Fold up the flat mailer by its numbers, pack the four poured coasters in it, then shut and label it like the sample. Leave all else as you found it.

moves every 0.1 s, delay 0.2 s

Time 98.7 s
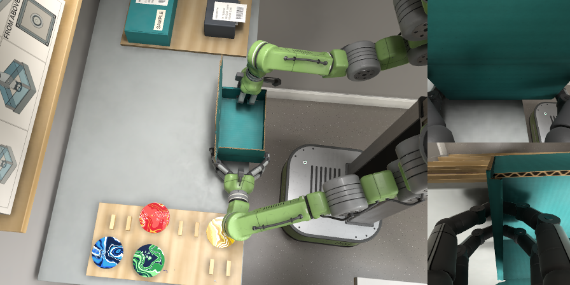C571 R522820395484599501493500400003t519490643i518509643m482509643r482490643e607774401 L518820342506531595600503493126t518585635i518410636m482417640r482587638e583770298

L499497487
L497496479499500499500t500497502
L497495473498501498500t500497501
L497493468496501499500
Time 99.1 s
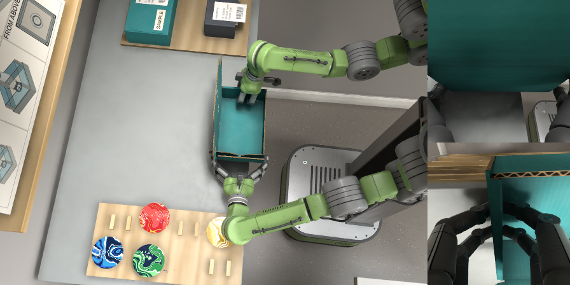C571 R522820396484599501493500400003t519490643i518509643m482509643r482490643e607774401 L517819338506531595600502493126t518583638i518411636m482418640r482587638e582769297

L497492467496500500500
L498493473497500500500i500499500
L500495482497500500500
L500498492t500507498i500495498m500491496r500506497
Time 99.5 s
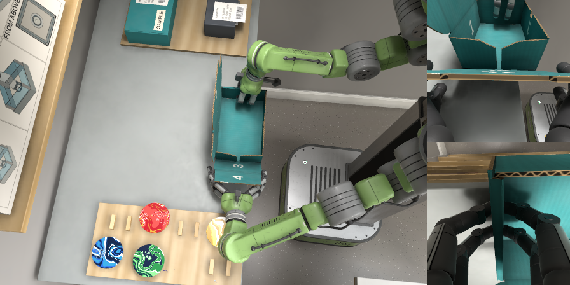C571 R522820395484599501492500400003t519490643i518509643m482509643r482490643e607774401 L516817324506535593600501493126t518580639i518411637m482418640r482587638e579766292

Lt500510496i500496497m500489495r500507496
Lt500511496m500490495
Rt500518490m500473484r500529482 L501499501t500507497
L501498498t500501501i500503502m500506504r500493505
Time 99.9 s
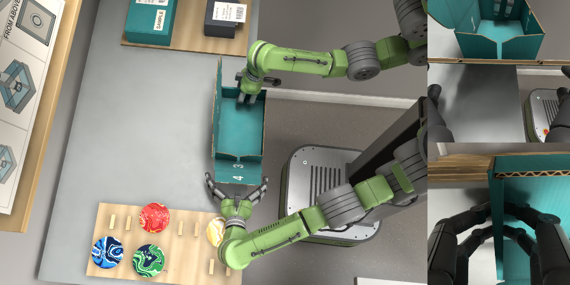C571 R522820395484599501492500400003t519490643i518509643m482509643r482490643e607774401 L516816321507537592600500493126t518588636i518407635m482410636r482592635e578764290

L500497490500501501500t500493506i500508506m500510507r500489508
L499495482500502503500t500488509i500512509r500490507
L499493476499502504500t500487508i500513508m500511507r500488507
L499493474499502504500t500488507i500513508m500513506r500486506
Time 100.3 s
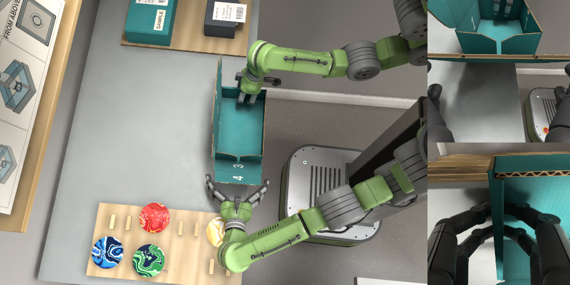C571 R522820395484599501492500400003t519490643i518509643m482509643r482490643e607774401 L515816318507538592600501492126t518588638i518411637m482414640r482586640e577764289

L499494477499501504500t500490504i500513505m500513504r500487504
L500495483500501504500t500493502i500511503m500512502r500490502
L501497491500502505500t500494501i500510501m500510501r500490501
L500497497500503506500t500496500i500512500m500512500r500487500
